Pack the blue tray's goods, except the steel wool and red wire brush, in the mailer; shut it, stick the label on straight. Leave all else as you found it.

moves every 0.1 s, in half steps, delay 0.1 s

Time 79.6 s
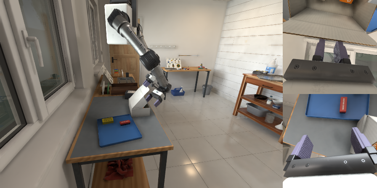C520 R520608489437564457441496581094e514523460 L510589543436576488519500402024e530542629

R455482495511472476500 L519520504
R448482501512472479500 L518520502
R449482504512472479500 L515520503
R448484508511472476500 L509512504
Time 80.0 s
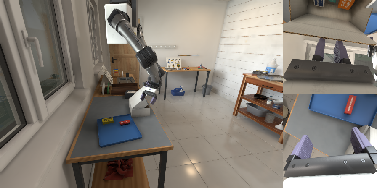C520 R511604487459577452425501566094e508518449 L514594543436576488519500402024e530542628

R452486510511472476500 L504504501
R455490515510472478500
R459492521512472479500
R462498527513472477500
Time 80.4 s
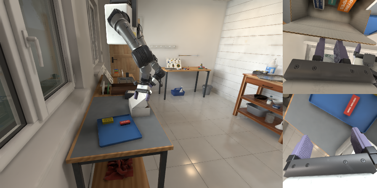C520 R501601489482586453414510550094e503516443 L515595544436576488519500402024e530542628

R465502534511472476500
R468506539511472476500
R472508544513472477500e474532514
R476512549513472477500e464538517
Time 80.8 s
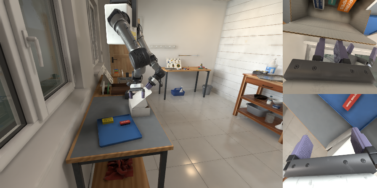C520 R493601496507591459408521533094e499520444 L515595544436576488519500402024e530542628

R477518555511472476500e458544522
R481520560511472476500e461544529
R483522564511472476500e460546531
R484522566511472476500e461544532
